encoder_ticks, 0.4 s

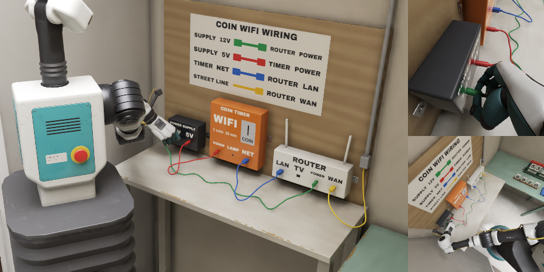R joints 47 13 35 -32 -91 155, 539 -507 65, 36 -41 -84, -86 -49 -14, 0, tips 15 38 104, 18 59 109, 7 45 63, -10 43 56, -22 42 51. Torso joints 429. Base. Camera -1303 147 969, 84 -36 -41, -39 -92 2
2585,2199,2443,1688,1016,3813,0,15,38,104,18,59,109,7,45,63,-10,43,56,-22,42,51,429,0,0,2048

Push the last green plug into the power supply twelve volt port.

2554,2200,2502,1693,993,3800,0,22,62,87,25,29,87,6,45,64,-10,43,56,-21,42,51,429,0,0,2048
